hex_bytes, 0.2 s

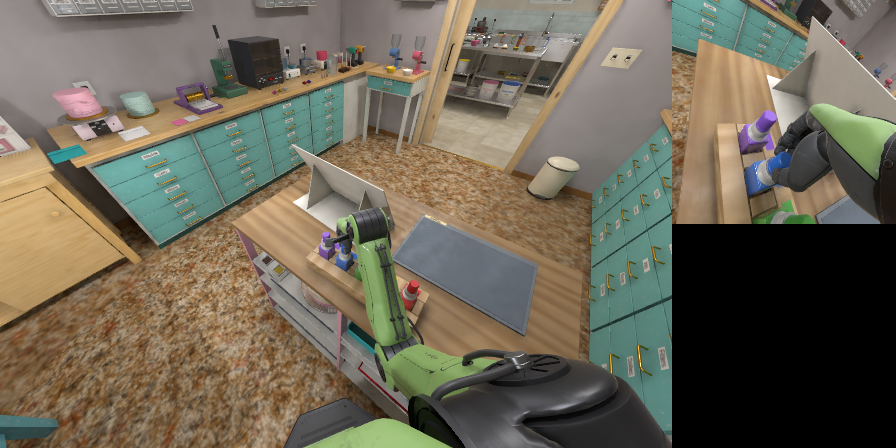R 27 528 420, 0 100 1, -22 -1 98, 16, tips 15 30 124, 24 60 125, 5 62 125, -10 43 56. Base. Head -17 46. Camera 666, 0 72 70, 100 0 0

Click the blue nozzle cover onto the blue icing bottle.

7FF7FE7F1800800800FDF7F476E83880983A8177FE848821800800800800800800800800
